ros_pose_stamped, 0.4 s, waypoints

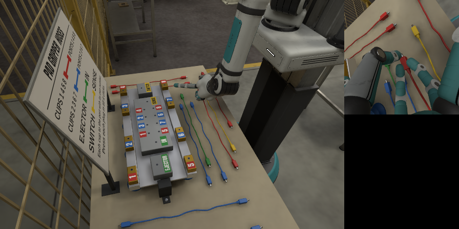R 385 45 70, 4 -74 -67, -3 67 -74, 16, tips 0 -15 146, 113 -36 129, 12 12 147, -12 12 147, -109 -36 132. Base. Camera 678 719 668, -16 -67 -73, -97 23 1
pose: {position: {x: 0.3853, y: 0.0451, z: 0.0695}, orientation: {x: -0.022, y: 0.915, z: -0.403, w: 0.011}}
gripper: {position: 0.0159}
thumb: {thumb_x: 0.0000, thumb_y: -0.0146, thumb_z: 0.1464}
index: {index_x: 0.1128, index_y: -0.0364, index_z: 0.1290}
middle: {middle_x: 0.0118, middle_y: 0.0118, middle_z: 0.1470}
ring: {ring_x: -0.0117, ring_y: 0.0116, ring_z: 0.1474}
little: {little_x: -0.1092, little_y: -0.0357, little_z: 0.1325}
base: {forward: 0.0000, left: 0.0000, turn_left: 0.000}

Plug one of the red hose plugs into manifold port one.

pose: {position: {x: 0.3871, y: 0.0429, z: 0.0409}, orientation: {x: -0.017, y: 0.913, z: -0.407, w: 0.011}}
gripper: {position: 0.0020}
thumb: {thumb_x: 0.0000, thumb_y: -0.0138, thumb_z: 0.1467}
index: {index_x: 0.1124, index_y: -0.0360, index_z: 0.1294}
middle: {middle_x: -0.0051, middle_y: 0.0098, middle_z: 0.1410}
ring: {ring_x: 0.0054, ring_y: 0.0105, ring_z: 0.1402}
little: {little_x: -0.1129, little_y: -0.0368, little_z: 0.1287}
base: {forward: -0.0002, left: -0.0001, turn_left: 0.000}
